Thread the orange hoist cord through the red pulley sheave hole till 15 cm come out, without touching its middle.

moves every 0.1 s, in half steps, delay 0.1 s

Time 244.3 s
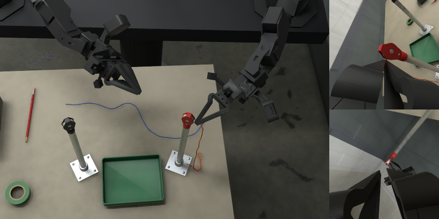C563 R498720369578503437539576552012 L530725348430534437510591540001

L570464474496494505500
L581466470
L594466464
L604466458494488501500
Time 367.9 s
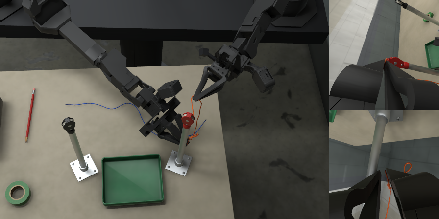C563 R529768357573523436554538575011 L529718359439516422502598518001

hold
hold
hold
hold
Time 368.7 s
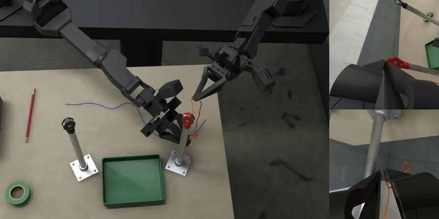C563 R530768356573523436554537575011 L529718359439516422502598518001

hold
hold
hold
hold
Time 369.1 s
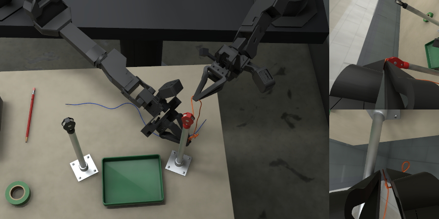C563 R530768356573523436554537575011 L529718359439516422502598518001

hold
hold
hold
hold
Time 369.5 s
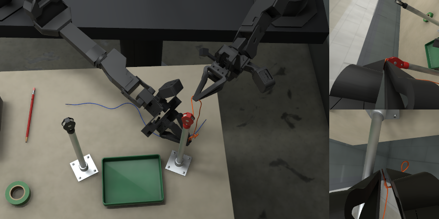C563 R530768356573523436554537575011 L529718359439516422502598518001

hold
hold
hold
hold
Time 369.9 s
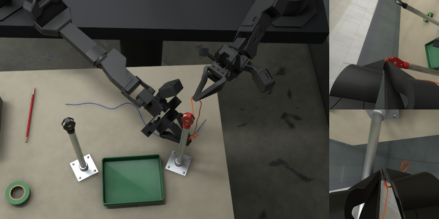C563 R530768356573523436554537575011 L529718359439516422502598518001

hold
hold
hold
hold
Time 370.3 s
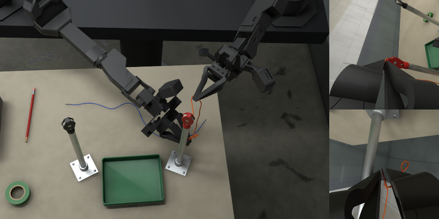C563 R530768356573523436554537575011 L529718359439516422502598518001

hold
hold
hold
hold
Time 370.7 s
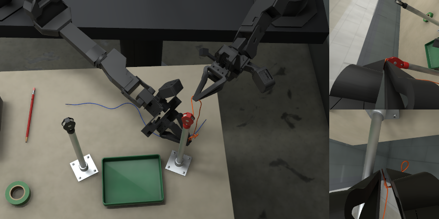C563 R530768356573523436554537575011 L529718359439516422502598518001

hold
hold
hold
hold
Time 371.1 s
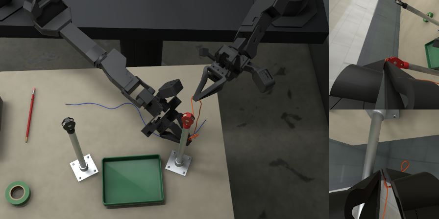C563 R530768356573523436554537575011 L529718359439516422502598518001

hold
hold
hold
R504468498497500495503
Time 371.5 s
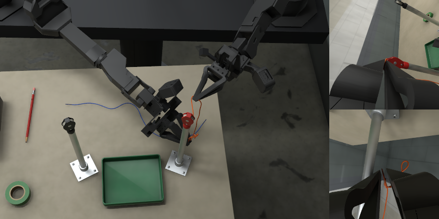C563 R530768356573523436554537575011 L529718359439516422502598518001

R504466498498500496500
R501466497498502496496
R501468497499502498500
hold
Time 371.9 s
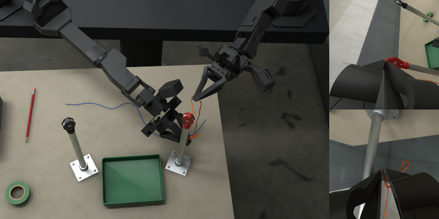C563 R529768356573524436555536576007 L529718359439516422502598518001

R502466499
hold
hold
hold
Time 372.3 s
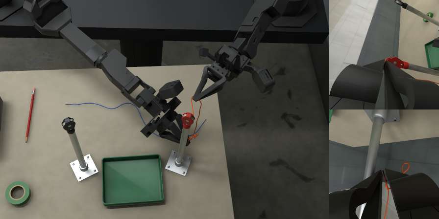C563 R529769356572525436554537576007 L529718359439516422502598518001

hold
hold
hold
hold
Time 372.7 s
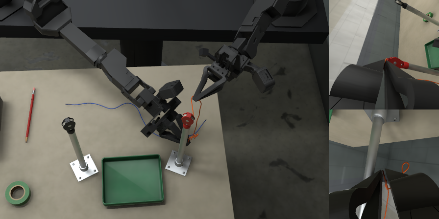C563 R529769356572525436554537576007 L529718359439516422502598518001

hold
hold
hold
R504460500495500496503
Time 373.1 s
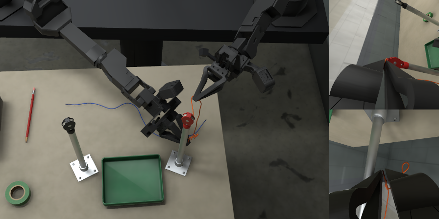C563 R529769356572525436554537576007 L529718359439516422502598518001

R504460500495500496503
R504460500495500494503
R504460500495498494503
R505460502495498494503
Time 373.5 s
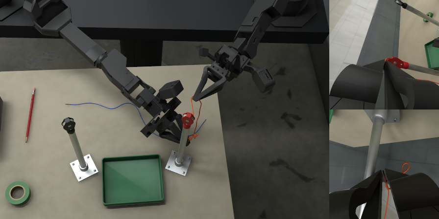C563 R529768356572525436554537575007 L529718359439516422502598518001

R504462500497498495503
R504462498497500495497
hold
hold
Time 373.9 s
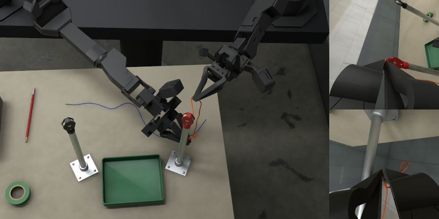C563 R529768356573525436554537576002 L529718359439516422502598518001

hold
R504466498495500496497
hold
R504466498497500495505
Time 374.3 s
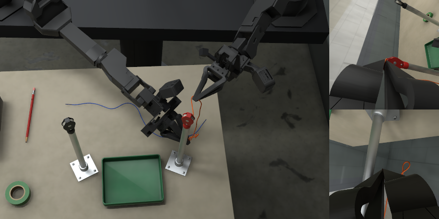C563 R529768356573525436554537576001 L529718359439516422502598518001

hold
hold
hold
hold
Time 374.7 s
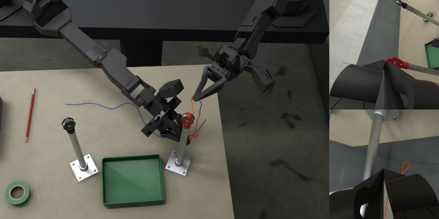C563 R529768356573526436554537576002 L529718359439516422502598518001

hold
hold
hold
hold
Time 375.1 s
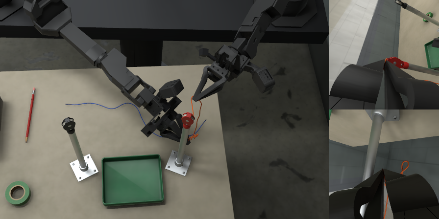C563 R529768356573526436554537576002 L529718359439516422502598518001

hold
hold
hold
hold
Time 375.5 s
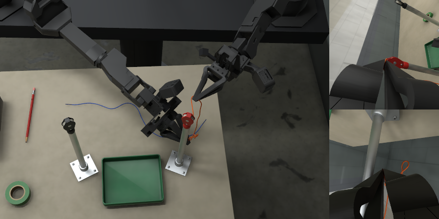C563 R529768356573525436554537576002 L529718359439516422502598518001

hold
hold
hold
hold
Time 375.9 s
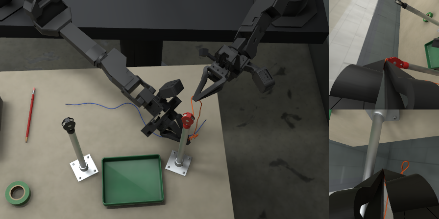C563 R529768356573525436554537576002 L529718359439516422502598518001

hold
hold
hold
hold
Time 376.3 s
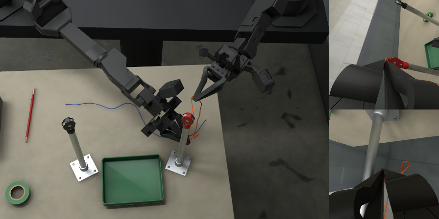C563 R529768356573525436554537576002 L528718359439516422502598518001

hold
hold
hold
hold
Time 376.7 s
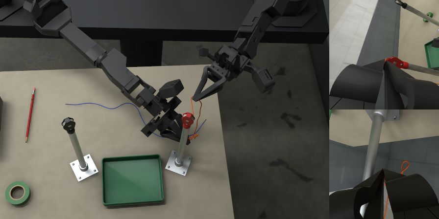C563 R529768356573525436554537576002 L528718359439516422502598518001

hold
hold
hold
hold
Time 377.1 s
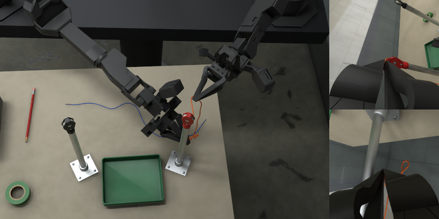C563 R529768356573525436554537576002 L528718359439516422502598518001

hold
hold
hold
hold
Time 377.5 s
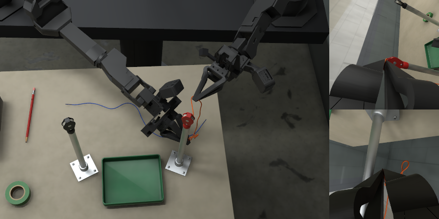C563 R529768356573525436554537576002 L528718359439516422502598518001

hold
hold
hold
hold
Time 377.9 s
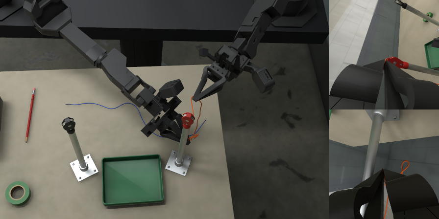C563 R529768356573525436554537576002 L528718359439516422502598518001

R502464499
R503456501495500494500
R504446507
R497444517497498495500
